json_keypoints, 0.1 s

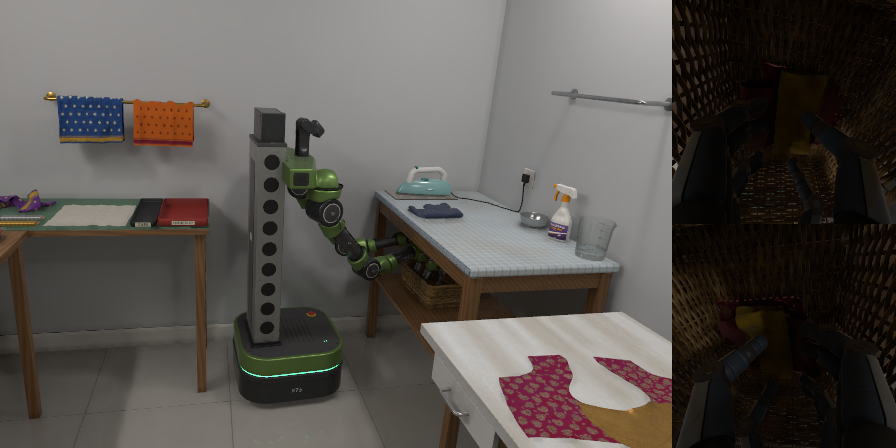R 728 -31 460, 8 11 -99, -100 -1 -8, 36, tips 0 -27 146, 12 26 147, -12 26 146. L 729 57 460, 8 -10 -99, 100 6 7, 36, tips 0 27 146, 12 -26 147, -12 -26 147. Base. Camera -481 -2148 1478, 29 91 -30, 96 -29 6
{"right": {"points": [718.4, -44.2, 579.2, 755.9, -31.2, 462.5, 700.1, -31.6, 458.0], "thumb": [0.0, -27.2, 145.7], "index": [11.5, 26.0, 146.6], "middle": [-11.5, 25.8, 146.4]}, "left": {"points": [719.4, 69.4, 578.6, 756.9, 58.5, 461.7, 700.9, 55.3, 457.6], "thumb": [0.0, 27.4, 145.6], "index": [11.5, -25.8, 146.6], "middle": [-11.5, -26.1, 146.8]}, "base": [0.0, 0.0, 0.000]}

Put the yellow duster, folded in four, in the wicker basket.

{"right": {"points": [720.2, -44.1, 587.4, 756.5, -31.2, 470.3, 700.5, -31.5, 466.3], "thumb": [0.0, -27.2, 145.6], "index": [11.5, 25.6, 146.6], "middle": [-11.5, 25.9, 146.4]}, "left": {"points": [721.1, 69.4, 586.7, 757.5, 58.5, 469.4, 701.3, 55.3, 465.9], "thumb": [0.0, 27.5, 145.5], "index": [11.5, -25.9, 146.6], "middle": [-11.5, -26.2, 146.7]}, "base": [0.1, -0.1, 0.000]}
